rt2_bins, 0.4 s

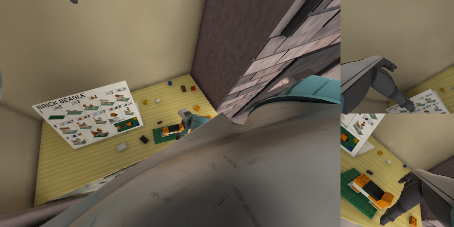R 272 -221 847, 0 0 -100, 96 -29 0, 71, tips 15 -12 123, 15 105 124, 6 44 76. L 542 -31 1322, 0 0 -100, -100 0 0, 96, tips 15 12 123, 21 -106 124, 4 -106 125. Base. Camera 100 -34 1417, 40 -25 -88, -53 -85 0

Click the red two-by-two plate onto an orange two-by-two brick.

0 128 121 124 128 128 134 113 128 137 129 128 115 127 128 128 128 128 128 128 128 128 128 0 128 128 128 128 128 128 128 128 128 128 128 128
